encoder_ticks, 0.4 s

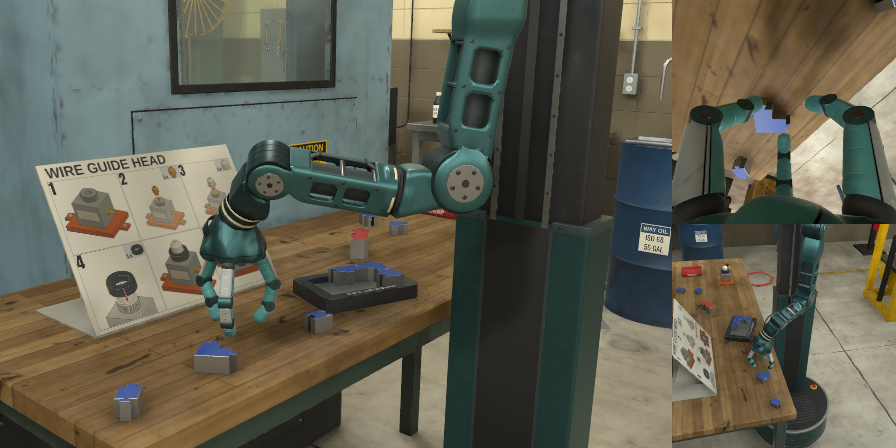R joints 43 0 101 -28 -71 -136, 300 -274 68, -1 0 -100, -8 100 0, 58, tips 0 -37 153, 32 19 153, -33 19 153. Torso joints 842. Base. Camera 1013 488 460, -76 -61 -23, -63 78 2
2539,2044,3196,1734,1240,502,58,0,-37,153,32,19,153,-33,19,153,842,0,0,2048

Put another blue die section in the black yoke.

2506,2090,3131,1780,1298,428,58,0,-37,153,32,19,152,-33,19,153,842,0,0,2048
